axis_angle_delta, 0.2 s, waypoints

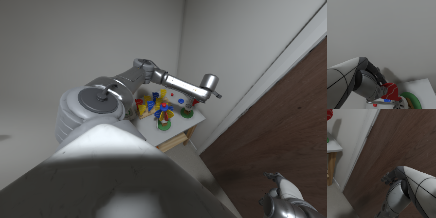R 409 -264 1020, 0 0 -100, 100 0 0, 104, tips 9 -10 133, 25 112 135, 7 113 135, -11 113 131. L 682 224 1029, -5 20 -98, -99 -16 1, 0, tips 17 -44 134, 25 -60 134, 6 -58 133, -11 -43 71. Base. Head 43 54. Camera 108 51 1603, 43 40 -81, 69 -73 0

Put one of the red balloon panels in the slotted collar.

right position: 0.0 0.0 0.0; rotation: -0.92 0.40 0.04 0.1
left position: -0.2 0.7 -0.9; rotation: -0.46 -0.85 0.27 0.3; thumb: 0.3 -1.4 -0.5; index: -0.1 0.6 -0.2; middle: 0.0 0.6 -0.3; ring: 0.0 0.0 -0.1
base: 0.0 0.0 0.0
